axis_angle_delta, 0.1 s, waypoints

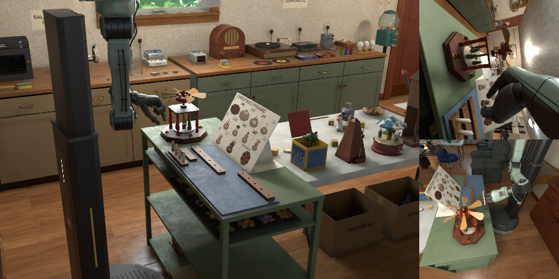R 391 319 968, 32 -60 -73, 94 31 16, 12, tips 19 34 149, 21 79 150, 8 52 90, -13 48 79. Base. Camera -529 -1707 1772, 47 79 -38, 86 -51 1

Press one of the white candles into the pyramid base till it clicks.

position: -1.4 -3.9 -6.0; rotation: -0.84 -0.24 0.49 11.5; gripper: 1.2; thumb: 0.0 0.0 0.0; index: 0.0 -0.1 0.0; middle: 0.0 0.0 -0.1; ring: 0.0 0.0 0.0
base: 0.0 0.0 0.0
